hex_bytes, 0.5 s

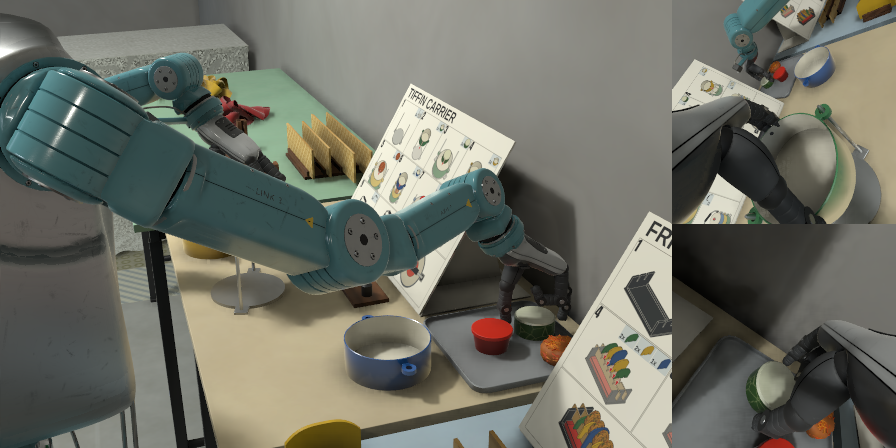R 269 581 1034, 0 100 0, 99 0 10, 46, tips 15 5 124, 15 88 125, 6 44 74. L -168 454 1199, 0 100 1, -92 0 38, 96, tips 15 19 119, 22 -110 121, 4 -109 123. Base. Camera 614, -1 38 92, 100 4 0

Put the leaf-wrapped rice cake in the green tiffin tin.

80080081880080080085780080080080080080080080080080B7FEBD5800800800000800800800800800800800800800800800800
